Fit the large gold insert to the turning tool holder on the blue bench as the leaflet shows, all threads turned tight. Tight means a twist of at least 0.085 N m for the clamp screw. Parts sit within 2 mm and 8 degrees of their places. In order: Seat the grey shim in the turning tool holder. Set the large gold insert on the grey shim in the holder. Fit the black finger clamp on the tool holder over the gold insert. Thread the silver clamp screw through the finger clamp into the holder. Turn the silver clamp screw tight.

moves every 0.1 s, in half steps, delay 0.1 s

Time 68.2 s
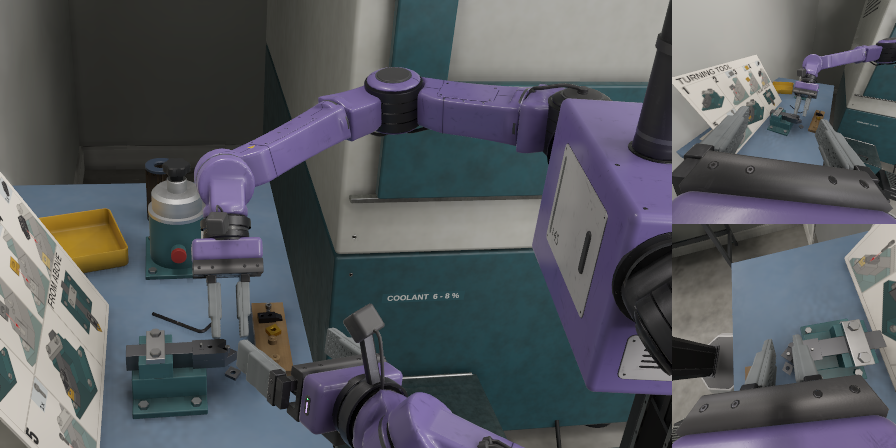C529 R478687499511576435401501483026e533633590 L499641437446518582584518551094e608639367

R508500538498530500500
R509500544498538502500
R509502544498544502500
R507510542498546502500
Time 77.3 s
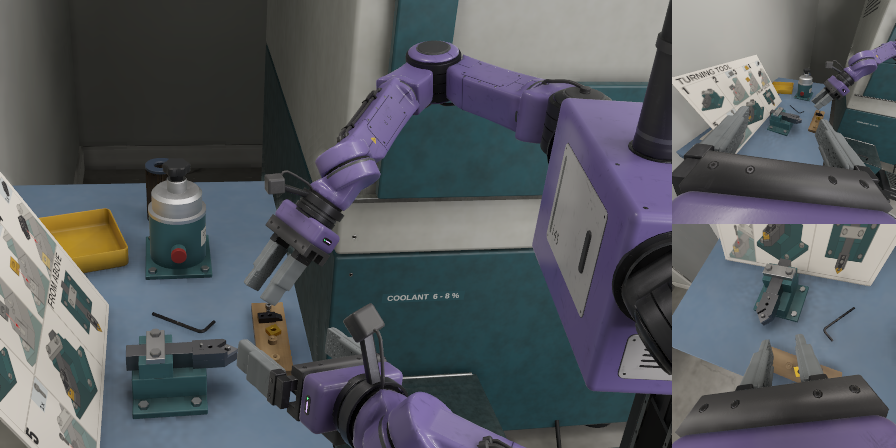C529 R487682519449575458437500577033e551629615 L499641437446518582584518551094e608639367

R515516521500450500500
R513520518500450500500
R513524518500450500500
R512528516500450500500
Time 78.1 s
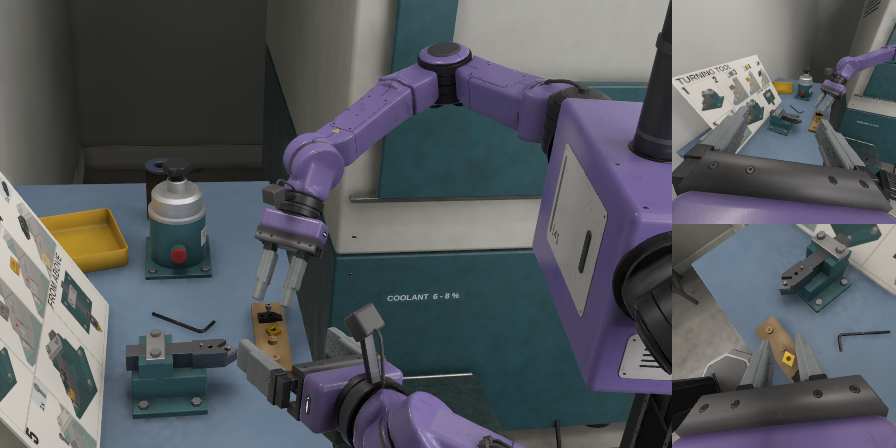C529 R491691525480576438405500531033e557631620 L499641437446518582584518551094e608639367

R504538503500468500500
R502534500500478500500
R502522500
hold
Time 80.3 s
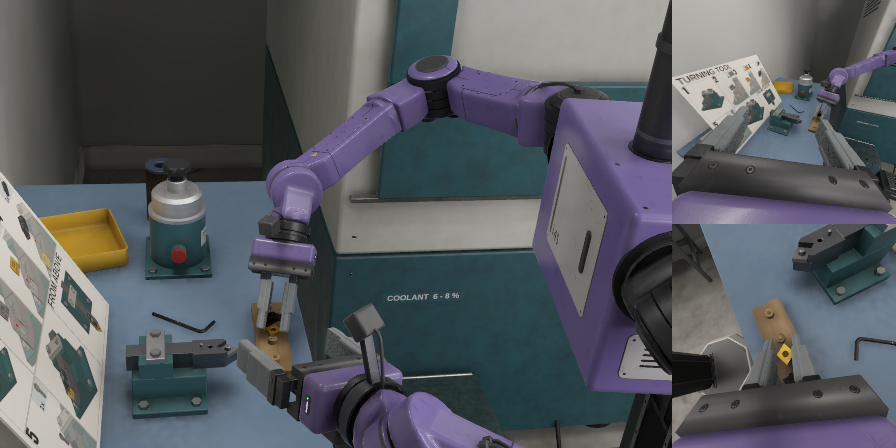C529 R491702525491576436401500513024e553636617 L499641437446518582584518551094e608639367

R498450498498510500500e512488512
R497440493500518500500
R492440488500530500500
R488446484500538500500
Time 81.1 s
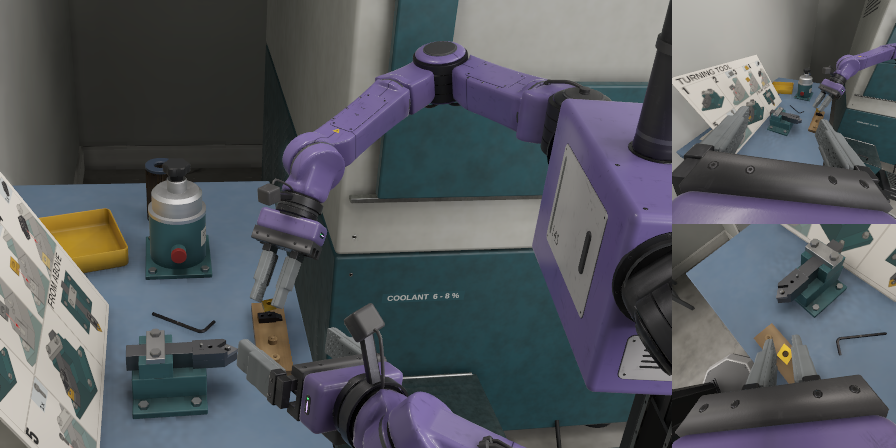C529 R488688521472576441409500542024e555630618 L499641437446518582584518551094e608639367

R482484473498548500500
R482488473498548500500
R482492473498548502500
R480492472500548502500
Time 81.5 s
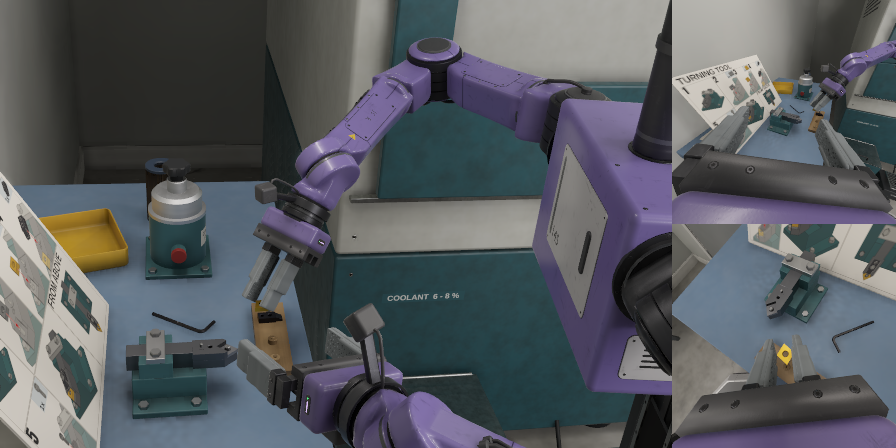C529 R485685517458576451424500565024e551628615 L499641437446518582584518551094e608639367

R480496472500548502500
R479496470500548500500
R479498470500548500500e456506446 Le500500500
R479498470500548500500
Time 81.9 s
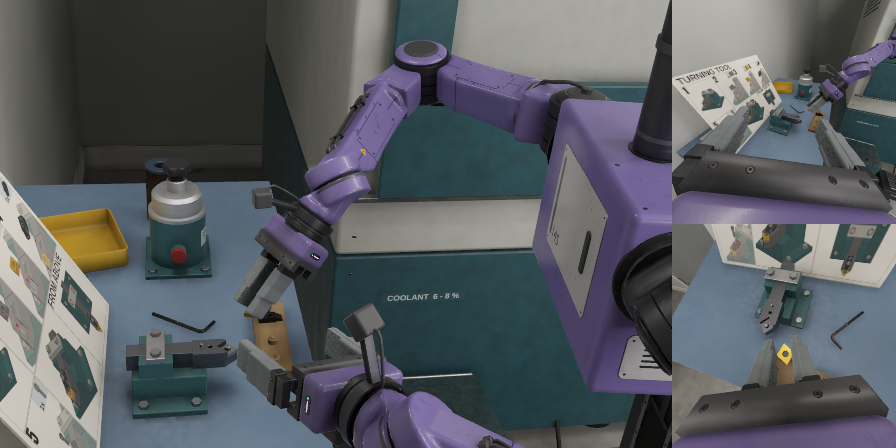C529 R482685512446576464445500583024e545628609 L499641437446518582584518551094e608639367

R479500468500548502500
R478502464500548502500
R478504460500544502500
R477506456500536502500
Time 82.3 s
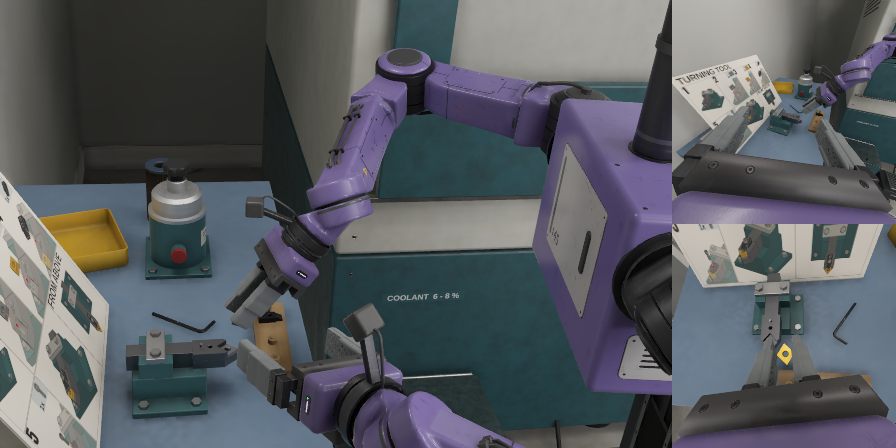C529 R478685507438576480469500595024e537628598 L499641437446518582584518551094e608639367

R480512460500524500500
R483516469
R491514482
hold
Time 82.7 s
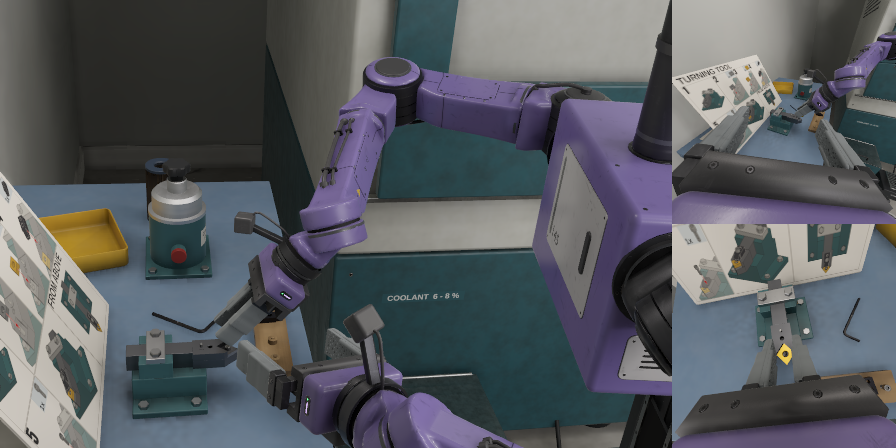C529 R475687501436576489482500598024e532628587 L499641437446518582584518551094e608639367

hold
hold
R500504500
R500508500
R500512500
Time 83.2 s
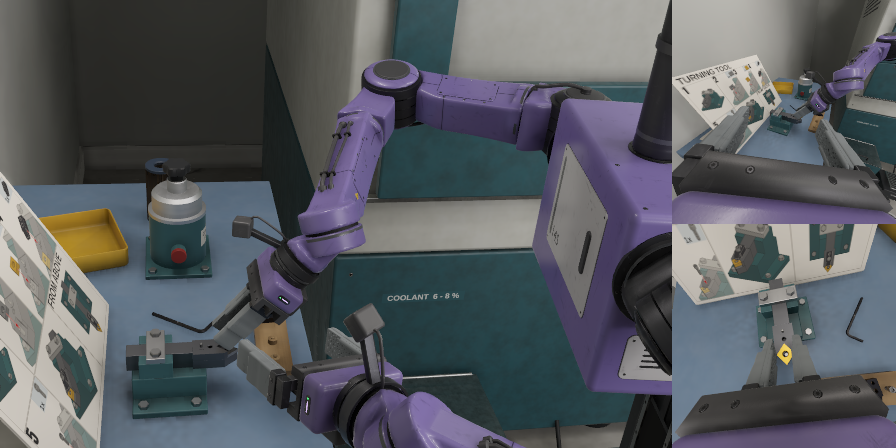C529 R475688500436576489482500598024e531629585 L499641437446518582584518551094e608639367

R500512500
hold
R500504500
hold
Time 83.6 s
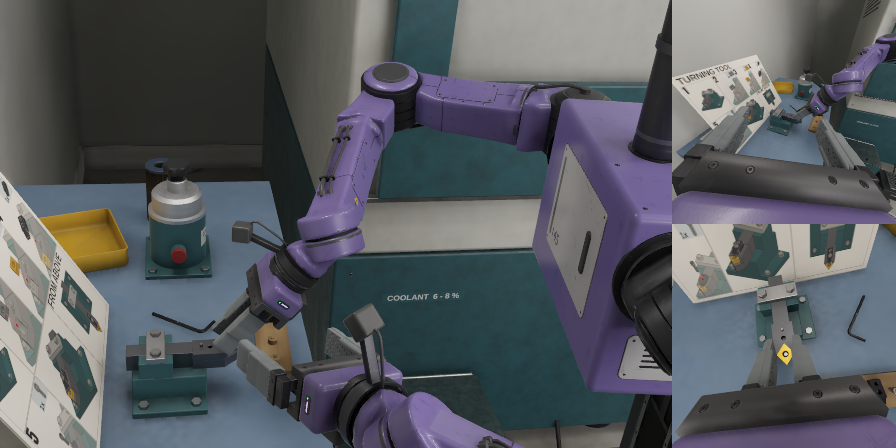C529 R475690500436576489482500598024e531630585 L499641437446518582584518551094e608639367

hold
R500500500500500500509
hold
hold
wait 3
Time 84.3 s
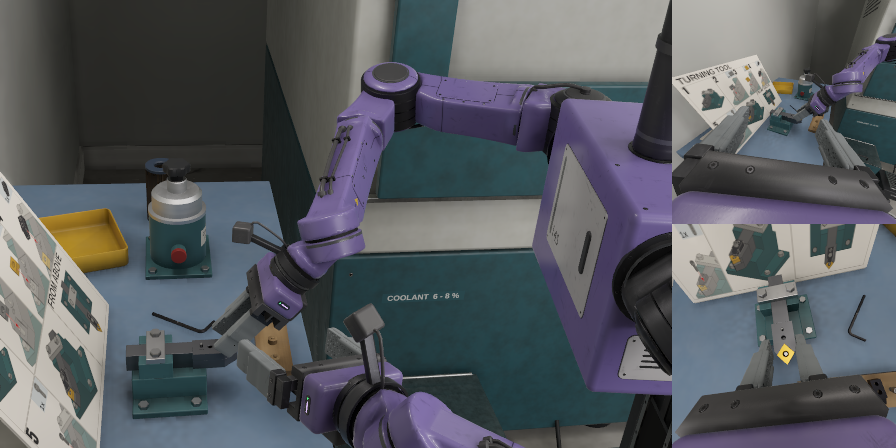C529 R475690500436576489482500598033e531630585 L499641437446518582584518551094e608639367

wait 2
R500488500
R502476502
R504462515
R509456534
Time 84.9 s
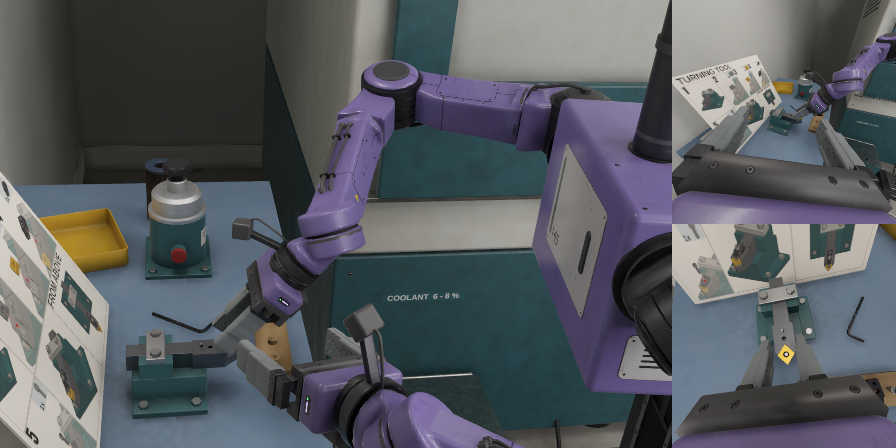C529 R475687500436576489482500598033e531629585 L499641437446518582584518551094e608639367

R515462565500498500500
R523474593
R528490612500496500500
R529502620500496500500
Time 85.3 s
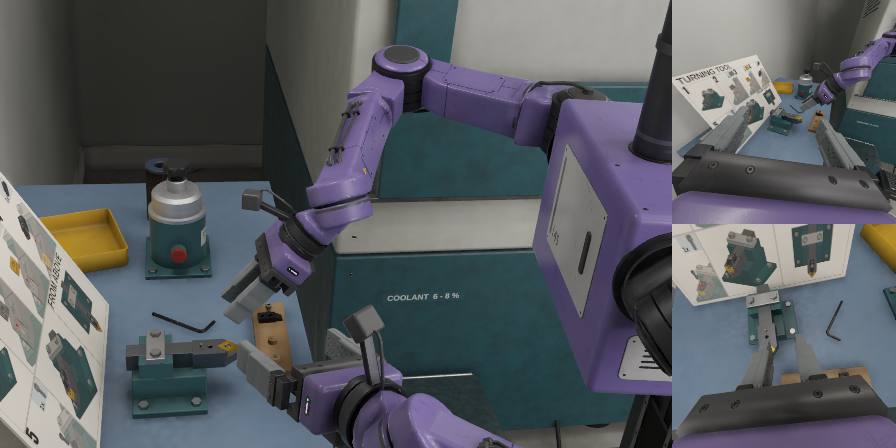C529 R477682511436576488481500598033e535626595 L499641437446518582584518551094e608639367

R527522616500496498500
R527544606500496498500
R521566581
R513576553
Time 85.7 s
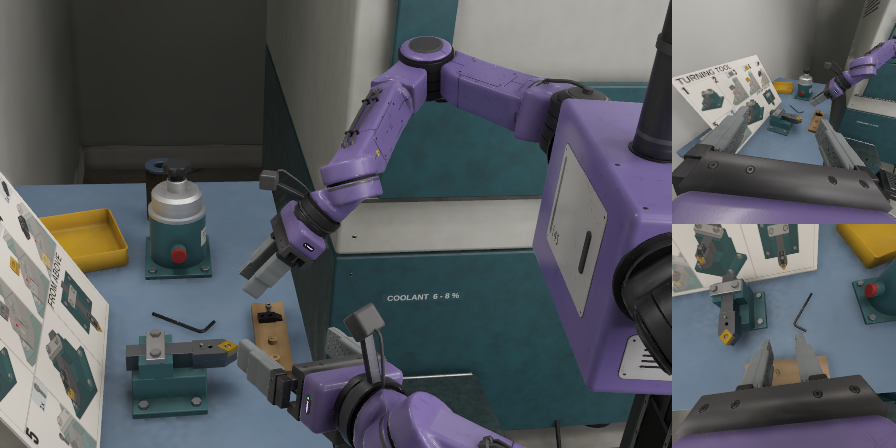C529 R482686530436576486479500598033e547627611 L499641437446518582584518551094e608639367

R508568528500498500500e518536513
R504552513
R501530504
hold
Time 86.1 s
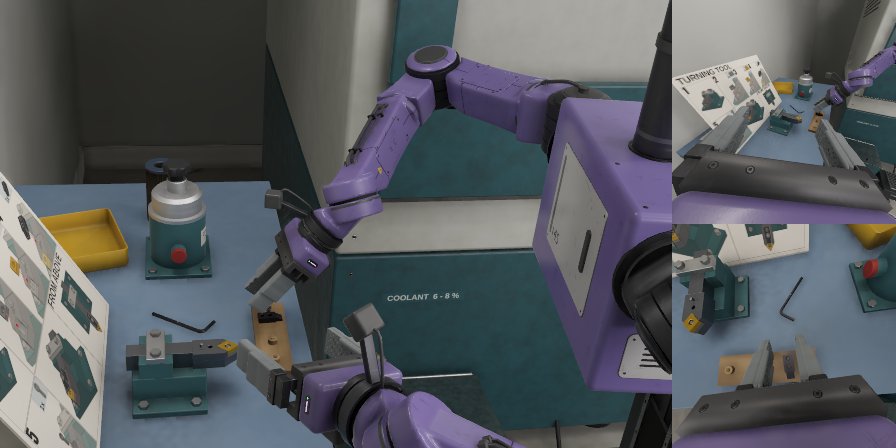C529 R483696535437576485478500597033e552632616 L499641437446518582584518551094e608639367

R500504500
R500502500
hold
hold
R500510500500500500491
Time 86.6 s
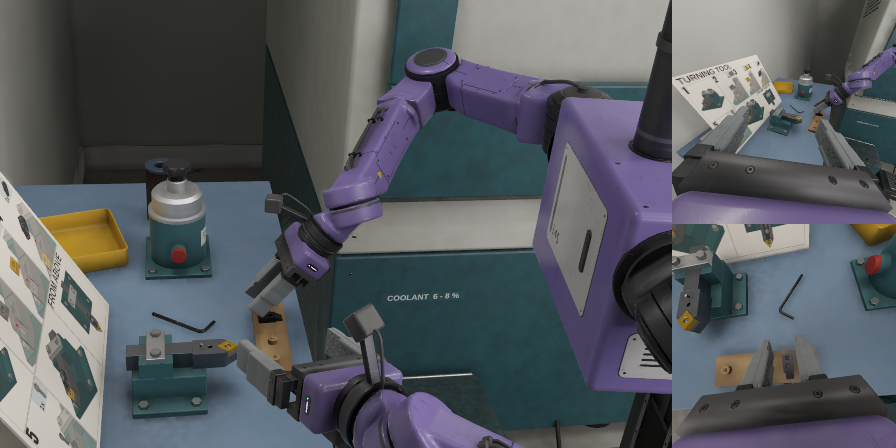C529 R483697535437576485478500597033e552633616 L499641437446518582584518551094e608639367

R500522500
R500528500
R500528500
R500518498
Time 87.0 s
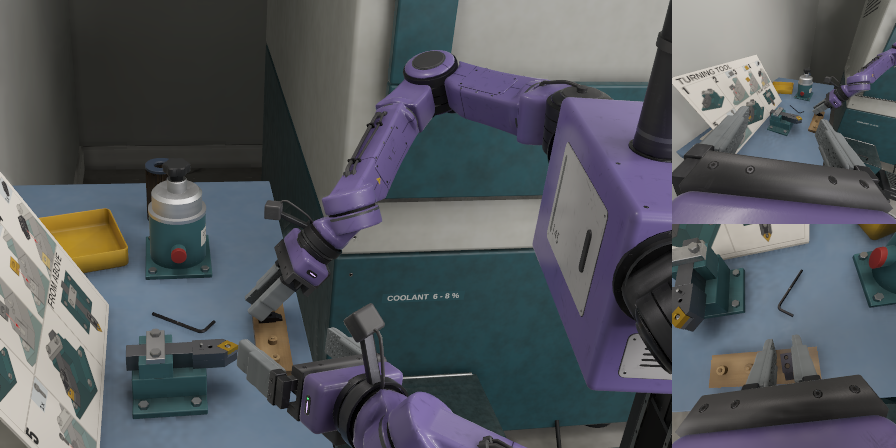C529 R483701535437576486478500598024e552634615 L499641437446518582584518551094e608639367

hold
hold
hold
R500500500500500500489
hold
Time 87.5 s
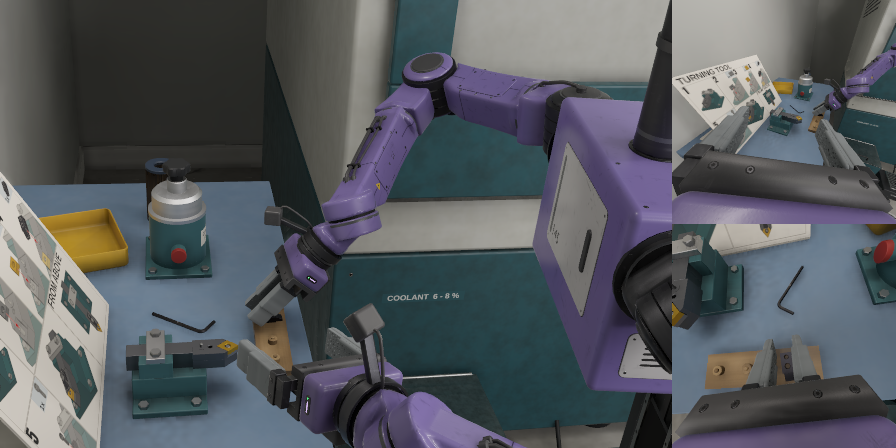C529 R483702534437576485478500598024e551635615 L499641437446518582584518551094e608639367

hold
hold
R500498500
R500486500500500500497
R500468500
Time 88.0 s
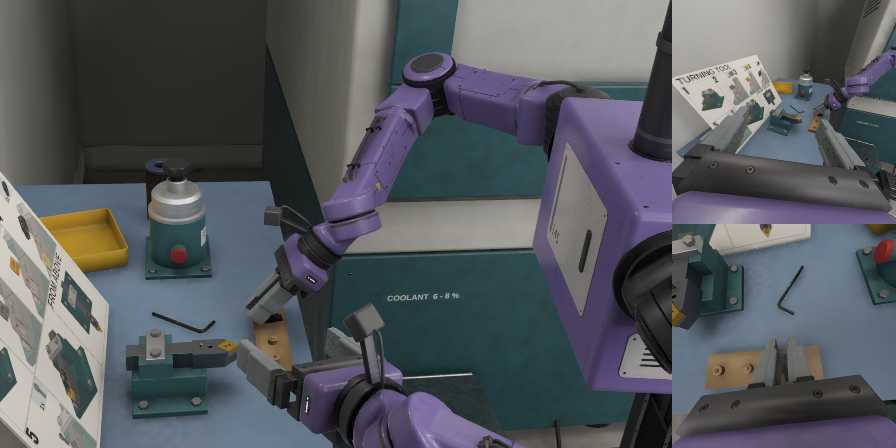C529 R483702534437576485478500598015e551635615 L499641437446518582584518551094e608639367

R499442496
R494420487
R482410464500502500500
R469414440
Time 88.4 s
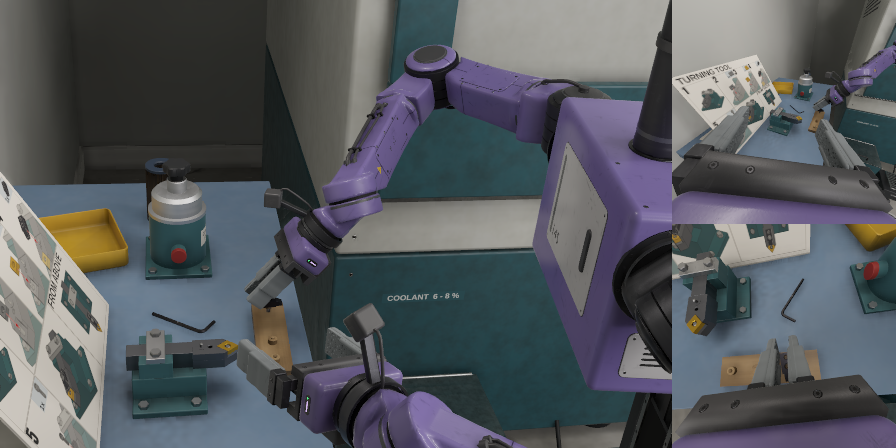C529 R482693533436576485478500598015e551632615 L499641437446518582584518551094e608639367

R456440414500504500500
R448464398500506500500
R444484387500506500500
R444494385500506500500
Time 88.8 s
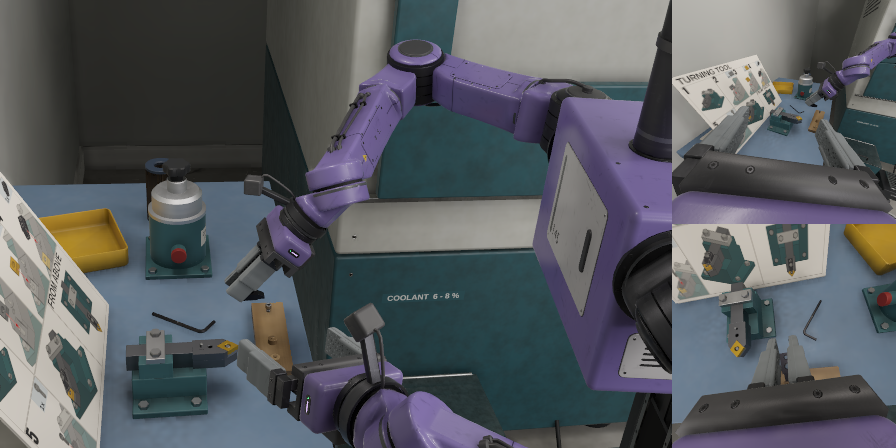C529 R475683520436576487480500598015e542627606 L499641437446518582584518551094e608639367

R447502394
R455508407
R467514432
R479518454
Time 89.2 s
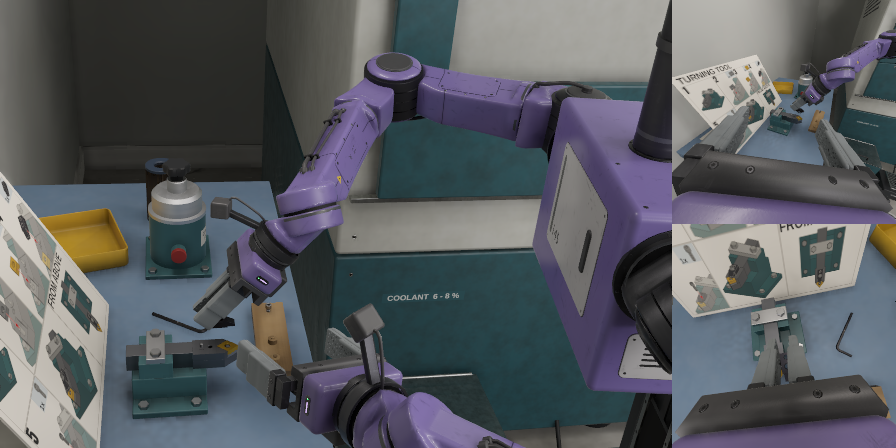C529 R467684502436576489483500598015e532627587 L499641437446518582584518551094e608639367

R489514478
R495508491
hold
hold
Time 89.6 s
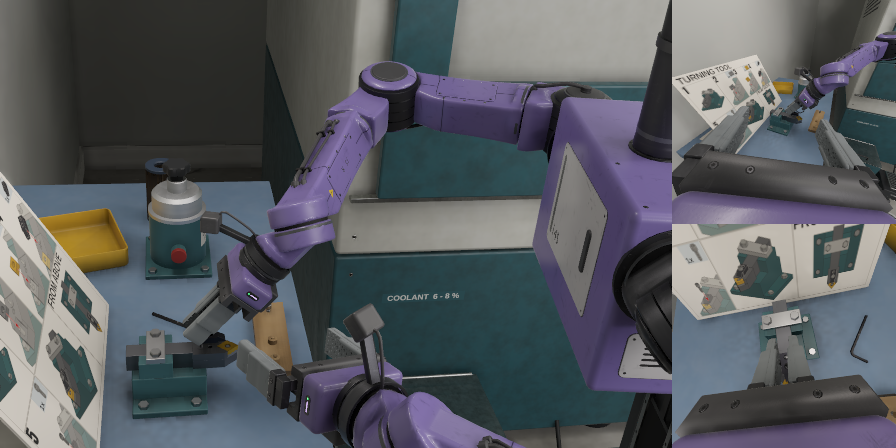C529 R465686498436576489482500598015e530628581 L499641437446518582584518551094e608639367

hold
R500504502500502500500
R500506502500504500500
R500510502
R500512500
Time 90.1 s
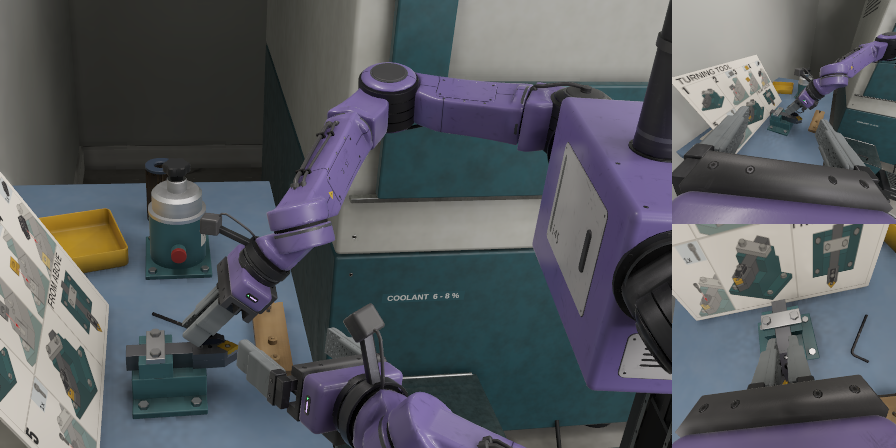C529 R465686498436576489483500599015e530628581 L499641437446518582584518551094e608639367

R500512500
R500512500
hold
hold
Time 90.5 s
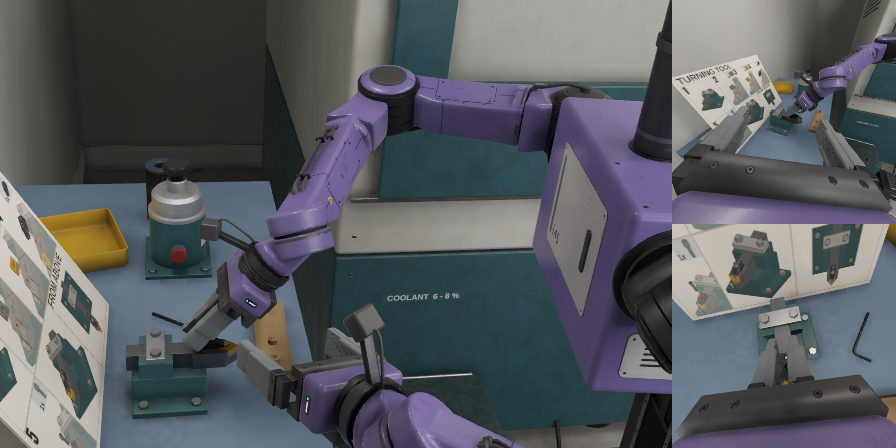C529 R464688498436576490484500599015e530629580 L499641437446518582584518551094e608639367

hold
R500502500500500500508
hold
hold
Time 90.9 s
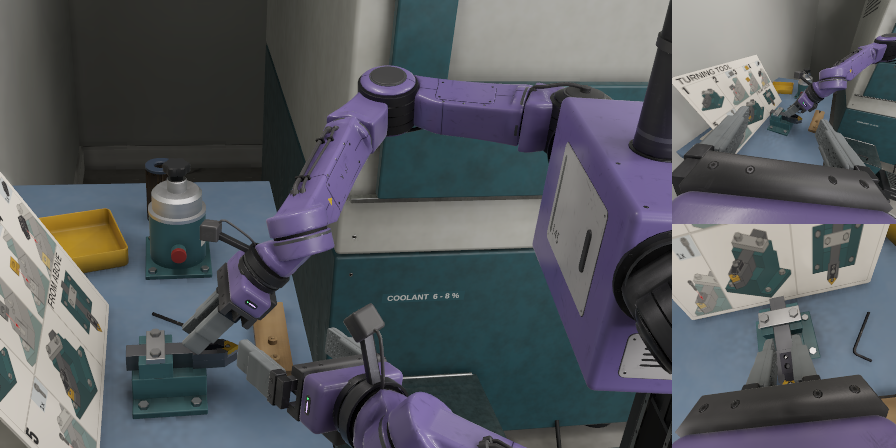C529 R464689498436576490484500599023e530630580 L499641437446518582584518551094e608639367

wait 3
R502484500e501502504
R504470503e501492506
R509458518501492496500
R518456537502482490500
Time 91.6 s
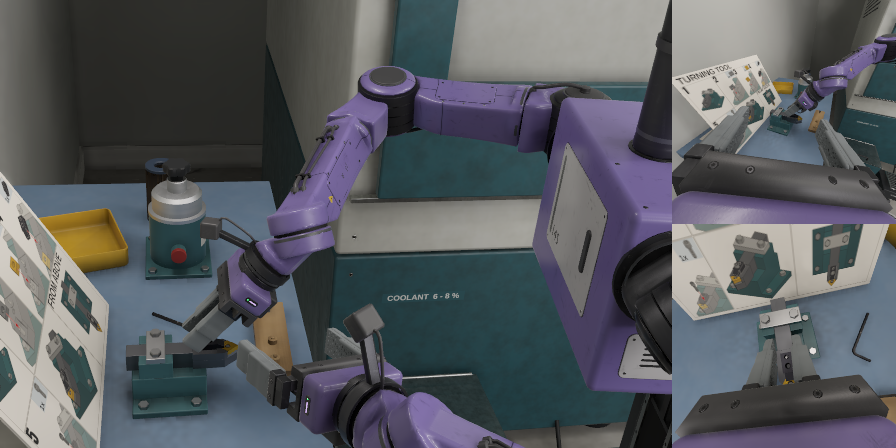C529 R465687498436576490484500599023e530630581 L499641437446518582584518551094e608639367

R527464555505470485500
R534478566506464479500
R536490567508458477500
R534498564508458475500
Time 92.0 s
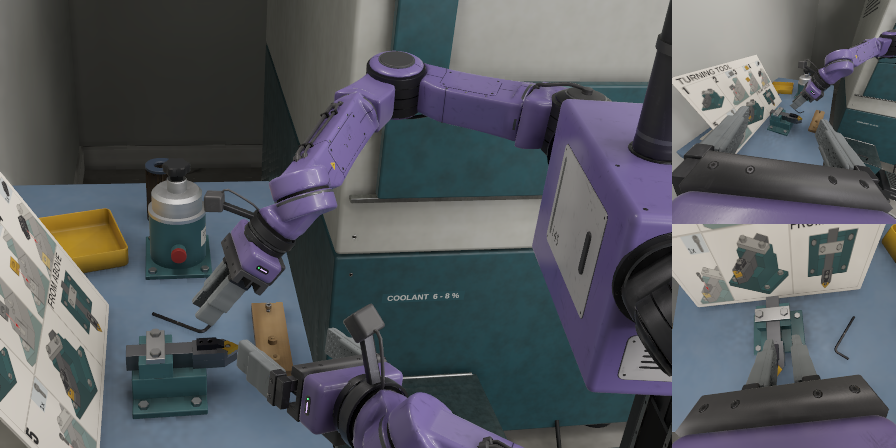C529 R468681506443581483471500596023e534626591 L499641437447518582584518551094e608639367

R533500560510456475500
R531500558512456478500
R531500556514456478500
R532502554516456478500
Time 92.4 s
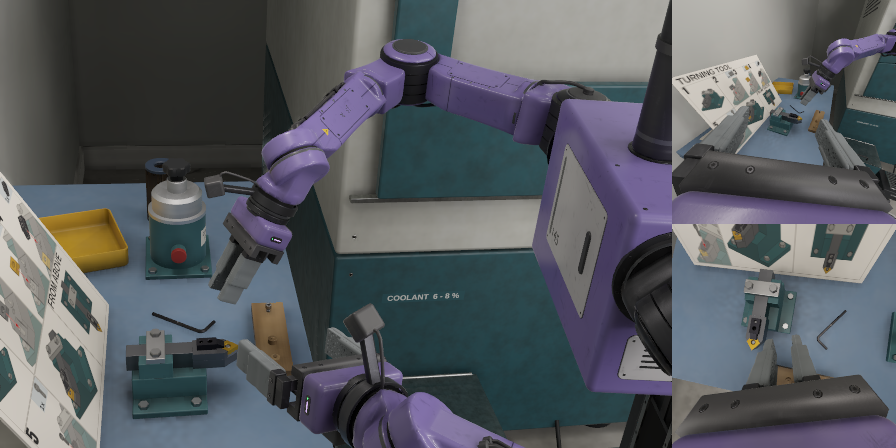C529 R474681516460588476448500586023e539624601 L499641437446518582584518551094e608639367

R530502554517456481500
R530502552517456481500
R530504554519456483500
R530506554519456483500
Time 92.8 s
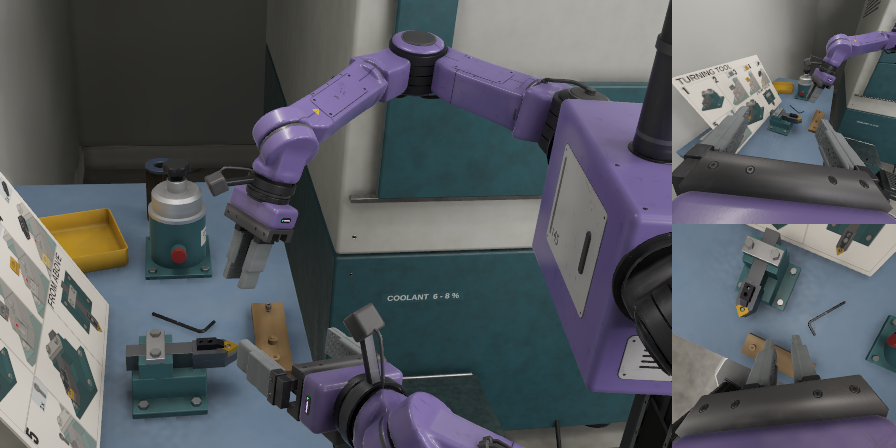C529 R479681525476594476429500570023e542622605 L499641437446518582584518551094e608639367

R532514554521456485500
R530520554523458486500
R530532552522458487500
R529544547524458488500
